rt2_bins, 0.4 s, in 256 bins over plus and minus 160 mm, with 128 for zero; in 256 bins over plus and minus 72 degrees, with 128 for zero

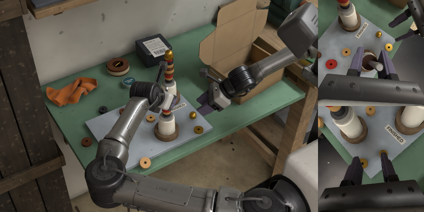R 573 5 902, 39 59 -71, 83 -56 0, 40. L 602 131 970, 30 -64 -71, -90 -43 0, 32. Base. Camera -318 708 1989, 62 -37 -69, -52 -85 -1

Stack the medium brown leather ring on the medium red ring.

0 128 128 128 128 128 128 147 128 128 127 128 128 128 83 128 128 128
